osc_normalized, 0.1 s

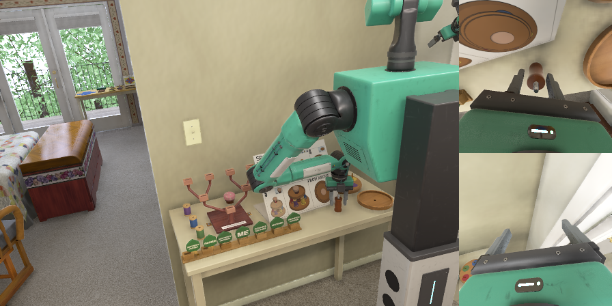R 474 -541 685, 85 -31 -43, -17 -93 33, 110. L 365 -7 41, 1 0 -100, -30 -95 0, 47. Base. Camera -795 676 849, 91 -17 -38, -21 -97 -9

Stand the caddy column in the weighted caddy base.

[0.004, 0.019, -0.038, 0.012, 0.007, 0.014, -0.27, 0.000, 0.000, 0.000, 0.000, 0.000, 0.000, 0.86, 0.000, 0.000, 0.000]
